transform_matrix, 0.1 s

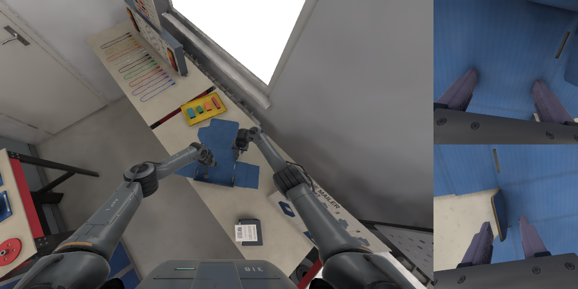R 525 -139 59, -5 0 -100, 18 98 0, 42. L 444 59 16, 6 -1 -100, 18 98 0, 86. Base. Head 0 69. Camera 217 0 966, 36 0 -93, 0 -100 0
right matrix: -0.983 0.178 -0.047 0.525 0.178 0.984 0.004 -0.139 0.047 -0.005 -0.999 0.059; gripper: 0.042
left matrix: -0.981 0.183 0.064 0.444 0.183 0.983 -0.012 0.059 -0.065 0.000 -0.998 0.016; gripper: 0.086
base: 0.000 0.000 0.000
head: 0.000 1.200

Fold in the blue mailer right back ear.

right matrix: -0.983 0.179 -0.049 0.523 0.179 0.984 0.003 -0.141 0.049 -0.005 -0.999 0.059; gripper: 0.005
left matrix: -0.980 0.188 0.065 0.438 0.187 0.982 -0.016 0.059 -0.066 -0.003 -0.998 0.004
